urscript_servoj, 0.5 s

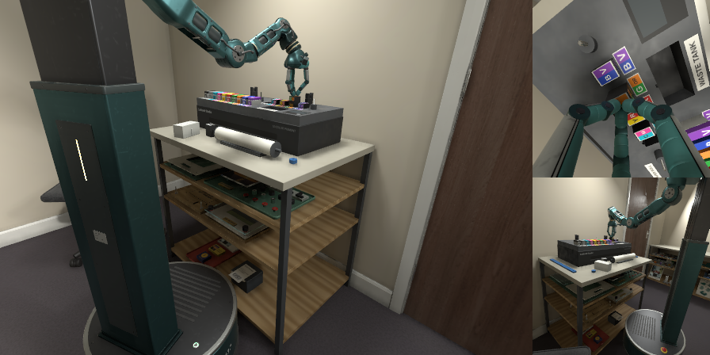R joints 23 51 67 -34 -94 -131, 583 -276 989, -1 0 -100, -15 99 0, 4, tips 0 -10 152, 9 5 152, -8 5 152. Torso joints 680. Base. Camera -582 -636 1107, 85 35 -38, 39 -92 2
servoj([0.3939, 0.8885, 1.1741, -0.5911, -1.6420, -2.2862])
rq_move(248)
set_thumb([0.000, -0.010, 0.152])
set_index([0.009, 0.005, 0.152])
set_middle([-0.008, 0.005, 0.152])
set_torso([0.680])
set_base([0.000, 0.000, 0.0000])

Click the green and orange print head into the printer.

servoj([0.3937, 0.8690, 1.1190, -0.5894, -1.5807, -2.2450])
rq_move(245)
set_thumb([0.000, -0.011, 0.153])
set_index([0.010, 0.005, 0.153])
set_middle([-0.009, 0.006, 0.153])
set_base([0.000, 0.000, -0.0002])
